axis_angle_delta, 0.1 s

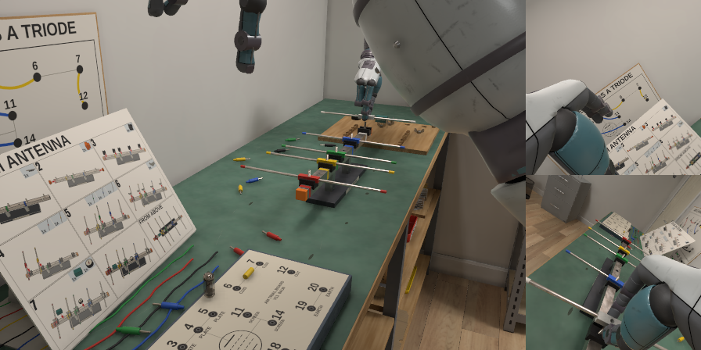R 645 -333 146, -1 14 -99, 1 99 14, 1, tips 21 43 153, 24 72 155, 9 56 79. L 625 548 452, 42 -7 -91, -89 16 -42, 119, tips 21 14 152, 30 -130 154, 6 -130 154. Base. Camera 286 1056 498, 42 -83 -37, -89 -46 0

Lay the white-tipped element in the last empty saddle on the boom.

right position: -0.1 0.1 -0.2; rotation: 0.89 -0.46 0.00 0.3; gripper: 0.0; thumb: 0.1 1.1 -0.3; index: 0.2 -1.1 -0.3; middle: 0.0 0.0 0.0
left position: 0.0 -0.1 0.0; thumb: 0.0 0.0 0.0
base: 0.0 0.0 0.0
